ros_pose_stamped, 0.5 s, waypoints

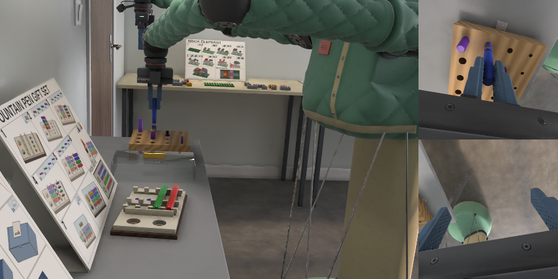R 551 -633 305, 0 0 -100, -34 -94 0, 110. L 606 -306 139, -1 -1 -100, -94 34 0, 14. Camera 1089 1123 422, -42 -87 -25, -91 42 5
right_pose: {position: {x: 0.5509, y: -0.6329, z: 0.3052}, orientation: {x: -0.985, y: 0.173, z: -0.001, w: 0.001}}
right_gripper: {position: 0.1100}
left_pose: {position: {x: 0.6058, y: -0.3057, z: 0.1387}, orientation: {x: 0.573, y: -0.819, z: 0.001, w: 0.004}}
left_gripper: {position: 0.0139}

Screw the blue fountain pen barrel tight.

right_pose: {position: {x: 0.5514, y: -0.6326, z: 0.3046}, orientation: {x: -0.986, y: 0.167, z: 0.000, w: -0.001}}
left_pose: {position: {x: 0.6059, y: -0.3050, z: 0.1337}, orientation: {x: 0.075, y: -0.997, z: 0.000, w: -0.002}}
left_gripper: {position: 0.0000}
